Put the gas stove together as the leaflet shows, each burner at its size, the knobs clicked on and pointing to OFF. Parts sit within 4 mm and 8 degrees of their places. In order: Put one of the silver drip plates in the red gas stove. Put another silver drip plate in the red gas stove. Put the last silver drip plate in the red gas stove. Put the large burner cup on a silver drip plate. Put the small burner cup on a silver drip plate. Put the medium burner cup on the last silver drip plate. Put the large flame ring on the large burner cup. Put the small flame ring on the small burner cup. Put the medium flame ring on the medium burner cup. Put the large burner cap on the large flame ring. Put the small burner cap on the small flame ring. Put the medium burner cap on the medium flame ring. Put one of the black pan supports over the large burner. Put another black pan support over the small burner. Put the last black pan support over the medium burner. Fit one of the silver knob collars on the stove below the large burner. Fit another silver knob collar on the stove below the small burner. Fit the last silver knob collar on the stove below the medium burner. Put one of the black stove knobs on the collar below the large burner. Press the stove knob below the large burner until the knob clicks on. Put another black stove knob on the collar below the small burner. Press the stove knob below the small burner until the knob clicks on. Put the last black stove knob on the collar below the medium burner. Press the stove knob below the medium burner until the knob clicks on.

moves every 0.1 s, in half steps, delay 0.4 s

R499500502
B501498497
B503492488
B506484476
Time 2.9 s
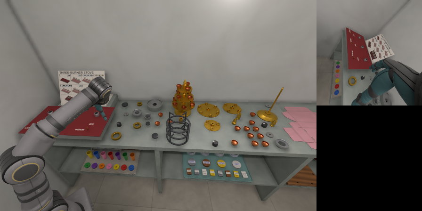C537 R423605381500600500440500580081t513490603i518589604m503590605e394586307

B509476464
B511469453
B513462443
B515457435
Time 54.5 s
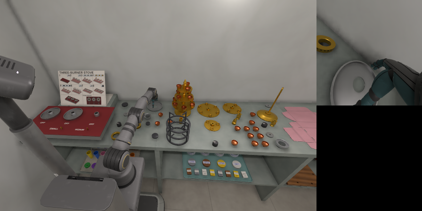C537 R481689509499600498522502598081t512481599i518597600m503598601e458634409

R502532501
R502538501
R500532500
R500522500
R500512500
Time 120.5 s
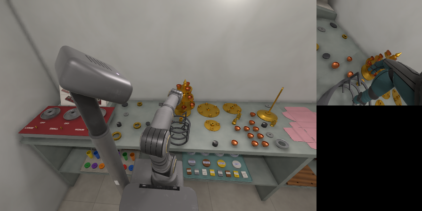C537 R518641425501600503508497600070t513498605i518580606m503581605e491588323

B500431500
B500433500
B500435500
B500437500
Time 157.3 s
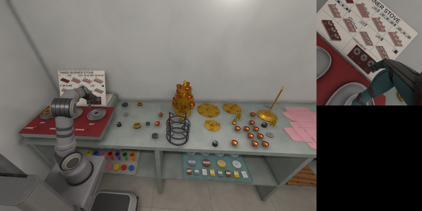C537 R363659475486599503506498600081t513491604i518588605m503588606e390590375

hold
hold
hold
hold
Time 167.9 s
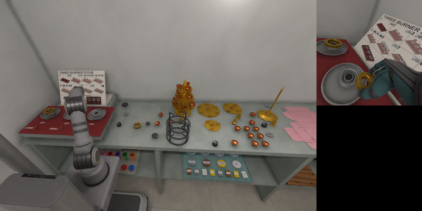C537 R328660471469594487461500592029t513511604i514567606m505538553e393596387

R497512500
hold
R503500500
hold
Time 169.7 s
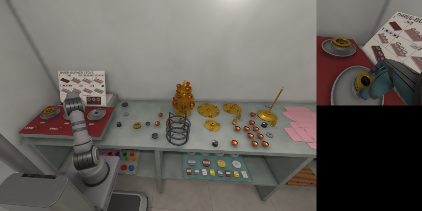C537 R317669469469594486458499591029t514511605i512567605m505538553e387601392

hold
R500500500t499511499i501489499
Rt500504500i501496500
Rt500499500i500501500
R503498500t500499500i500501500
Rt500498500i500502500
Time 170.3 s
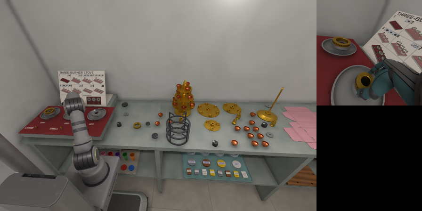C537 R317670469469594486458499591029t514511604i512567605m505538553e387601392

R503494500t500498500i500502500
R503486500t500494500i500506500m500500501
R506476499t500494500i500507500m500499505
R522468497m500498506
R545466494m500499506
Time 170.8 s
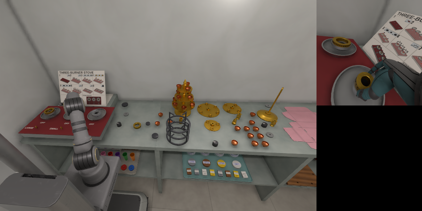C537 R317670469469594486458499591032t513508605i512569605m505538553e387601392

R577468489501502498500m500500505
R603476484502506497500
R620484479502508494500m500500503
R628492478502510491500
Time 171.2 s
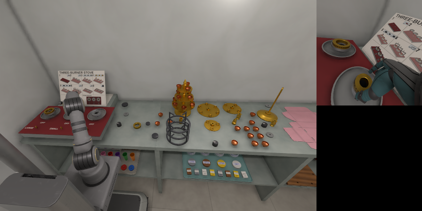C537 R318667469469594486458499591041t513503605i512576606m505537557e388600391

R631498477503510490500t499500500
R630502476503512490500
R630504476503512490500
R628504478501512488500
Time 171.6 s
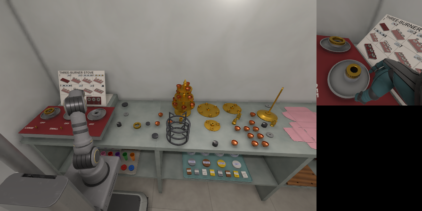C537 R334662467470595489461499592042t513502605i512577605m505537561e396594383

R630506479501512488500
R630506479501514488500
R631506477501514488500
R628506478501512488500
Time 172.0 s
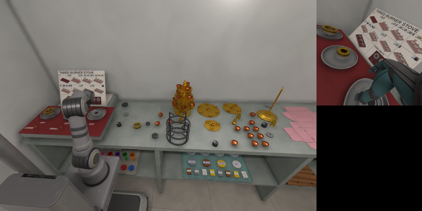C537 R357662463475597493468499595042t513502605i512577605m505536563e401589372

R630508479501512488500
R630508479501512488500
R628510478501512488500
R628514478501512488500
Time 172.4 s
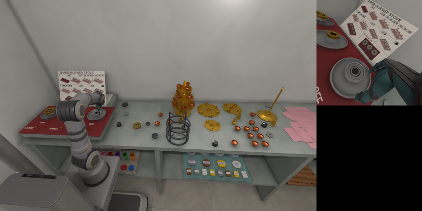C537 R381663459481598496475499597042t512502605i512577605m505536563e402587365

R627520479501514488500
R626526481501514488500
R620534482501512488500
R612542483500510490500
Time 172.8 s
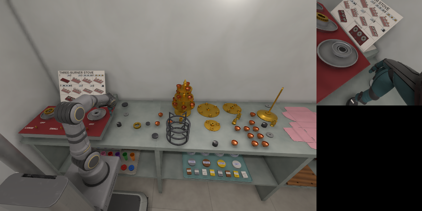C537 R404665455488599498483499598042t512502605i512577605m505536563e403586361

R598550484499510492500
R581556487500508493500
R563564490
R546566493500502497500
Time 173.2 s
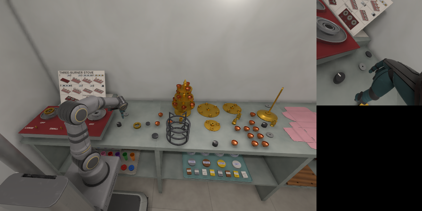C537 R429670451495600500491499600042t512502605i512577605m505536563e408587364

R529560495500502497500
R514548498
R506530499
R503516500
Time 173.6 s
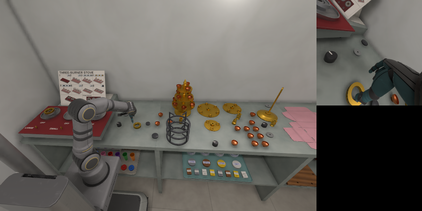C537 R443679449499600501495499600042t512502605i512577605m505536563e413589368

hold
R499502502
hold
hold
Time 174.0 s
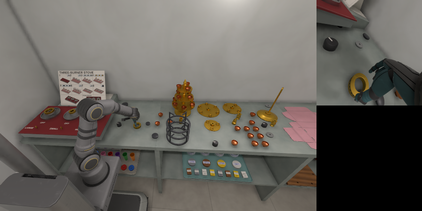C537 R446688448500600500496500600042t512502605i512577605m505536563e418591372

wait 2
Rt500496500i501506499m500501504
Rt500485497i502517494m499510520
Rt500475492i504527489m498539534
Rt500472486i505527486m498566526
Rt498480487i504519489m499566509
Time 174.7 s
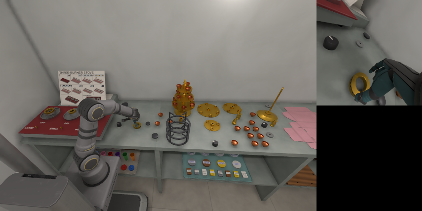C537 R446689448500600500496500600042t512502605i512577605m505536563e419591372

Rt500489491
hold
Rt501498497i500501499
Rt501502502i500496503m500497503
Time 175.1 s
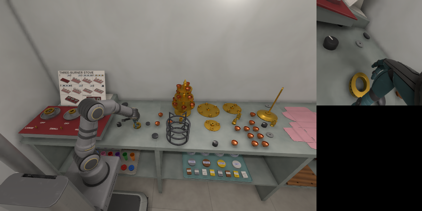C537 R446689448500600500496500600081t512477597i516604594m504581599e419591372

Rt500509507i500490508m500491508
Rt500512509i500487509m500488509
Ri500487509m500487509
Rt500506504i500486508m500487508
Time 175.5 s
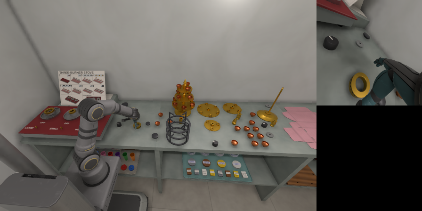C537 R446689448500600500496500600081t512469590i518610590m503610591e419591372

Rt500503502i500488506m500487505
Rt500504502i500490504m500488503
Rt500505503i500496502m500494501
Rt500508504i500498501m500496500
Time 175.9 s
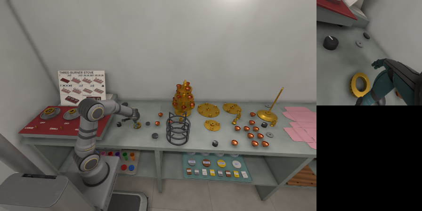C537 R446689448500600500496500600081t512479597i518598599m503599600e419591372

Rt500507503i500498500
Rt500506502
Rt500505502i500498500
Rt500504501
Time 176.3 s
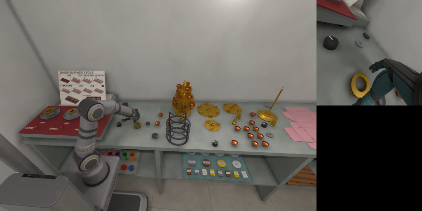C537 R446689448500600500496500600081t512485601i518586605m503585605e419591372

hold
hold
R502508501
R503516500t500499500
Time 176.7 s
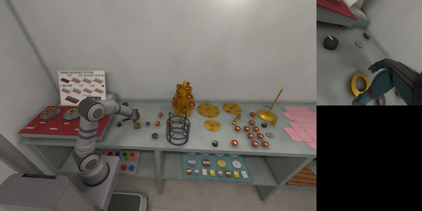C537 R446689448500600500496500600080t512492604i518584605m503584605e419591372

R503524500
R502528501t501500500
R502524501t500501500
R502516501
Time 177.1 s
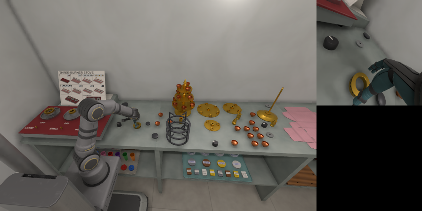C537 R446689448500600500496500600077t512495605i518584605m503584605e419591372

hold
hold
R500500500
hold
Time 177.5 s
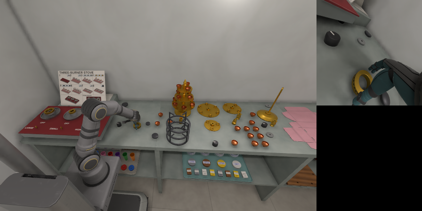C537 R447694448500600500496500600077t513495605i518584605m503584605e422593374

hold
Rt500505500i500495500m500495500
hold
Rm500495500
Rt500504500i500496500m500495500
Rt500504500i500495500m500495500
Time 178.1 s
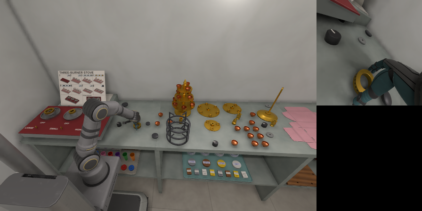C537 R447695448500600500496500600076t513495605i518584605m503584605e422593374

Rt500504500m500495500
Rt500504500i500495500m500495500
Rt500504500i500501500m500495500
Rt499500500i500499500m500500501
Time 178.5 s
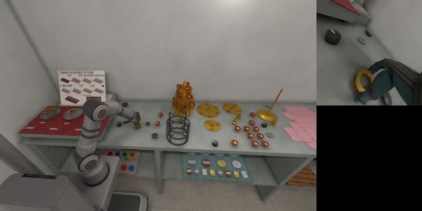C537 R447695448500600500496500600062t513501605i517576605m503576605e422593374

Rt500505500i500496500m500499500
Rt500511500i500492500m500497500
Rt501515500i500491500m500495499
R500494500
R499484502t501514499i500490500m500494499
R495466504
R486448505
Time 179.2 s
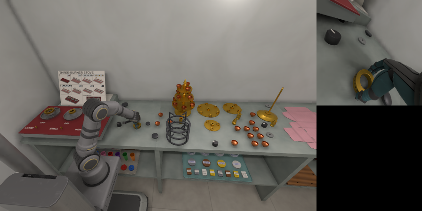C537 R447695448500600500496500600056t513505605i518574605m503573605e422593374

R470434507498498499500t500514499
R449428511
R425428515500496500500
R407434519500494500500
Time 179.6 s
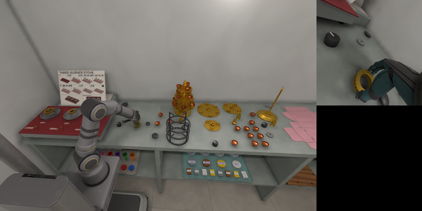C537 R446691448500600500496500600055t513505605i518573605m503573605e421592373

R396442521499494502500
R390450524499494502500
R388456525500494500500
R385462525500494500500
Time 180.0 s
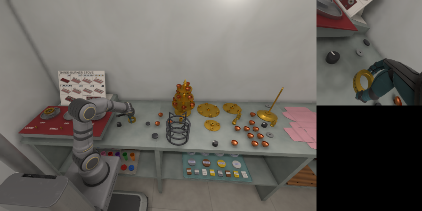C537 R436679450500600500495500600055t513505605i518573605m503573605e412588368

R382466525500494500500
R382468525500494503500
R382470525500494503500
R382474525500494503500
